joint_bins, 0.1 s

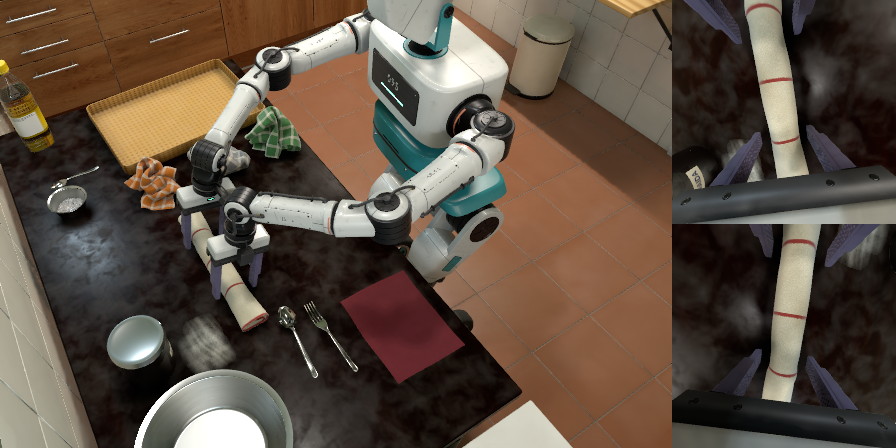R joints 88 -1 -100 40 -92 72 -52, 649 -29 788, 21 2 -98, 97 8 21, 82. L joints 87 20 -96 62 81 -75 -41, 633 143 790, 21 2 -98, -97 -8 -21, 82. Torso joints 274. Base. Camera 755 910 1897, -29 -57 -77, -89 45 0

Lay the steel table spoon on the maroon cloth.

130 129 128 131 128 130 129 163 130 129 129 130 128 126 129 164 128 128 128 128
